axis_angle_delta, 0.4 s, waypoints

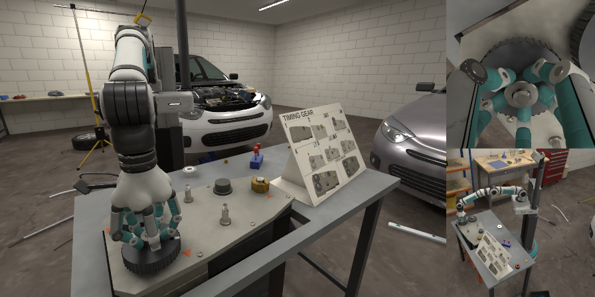R 787 106 92, -1 0 -100, -56 83 1, 30, tips 0 -22 145, 21 -10 145, 18 16 146, -10 21 145, -22 -2 146. Base. Camera 1139 197 385, -93 14 -33, 16 99 -2

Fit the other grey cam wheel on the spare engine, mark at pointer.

position: 0.0 0.0 0.0; rotation: -0.37 -0.89 -0.27 0.1; gripper: 3.2; thumb: 0.0 -0.1 0.0; index: 0.0 -0.1 0.0; middle: 0.1 0.0 0.0; ring: 0.0 0.1 0.0; little: 0.0 0.1 0.0
base: 0.0 0.0 0.0
